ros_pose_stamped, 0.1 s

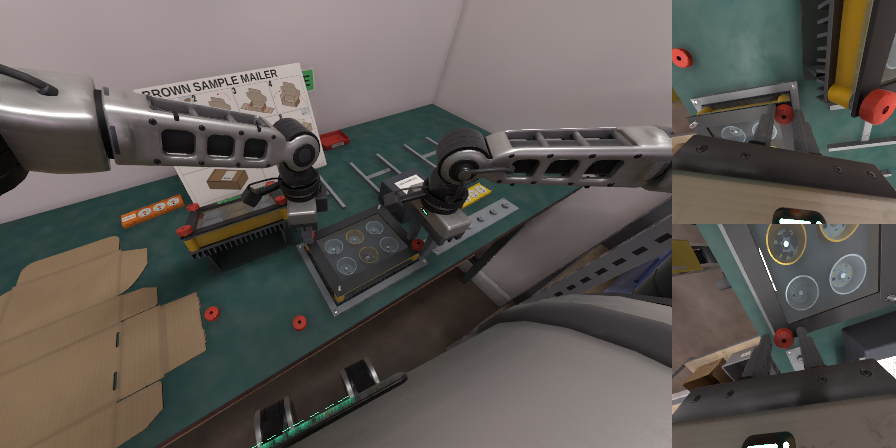R 297 -298 74, 0 0 -100, 100 -3 0, 36. L 412 -89 76, 0 0 -100, 96 -28 0, 24. Base. Head -23 50. Camera 111 -30 462, 59 -25 -77, -39 -92 0
right_pose: {position: {x: 0.2972, y: -0.2978, z: 0.0738}, orientation: {x: 0.718, y: 0.696, z: 0.000, w: 0.002}}
right_gripper: {position: 0.0360}
left_pose: {position: {x: 0.4117, y: -0.0890, z: 0.0762}, orientation: {x: 0.800, y: 0.600, z: -0.001, w: 0.001}}
left_gripper: {position: 0.0244}
base: {forward: 0.0000, left: 0.0000, turn_left: 0.000}
head: {pan: -0.396, tilt: 0.871}

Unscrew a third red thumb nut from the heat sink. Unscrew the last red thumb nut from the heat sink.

right_pose: {position: {x: 0.2971, y: -0.2979, z: 0.0739}, orientation: {x: 0.691, y: 0.723, z: 0.000, w: 0.002}}
right_gripper: {position: 0.0190}
left_pose: {position: {x: 0.4117, y: -0.0891, z: 0.0760}, orientation: {x: 0.800, y: 0.600, z: -0.001, w: 0.001}}
left_gripper: {position: 0.0187}
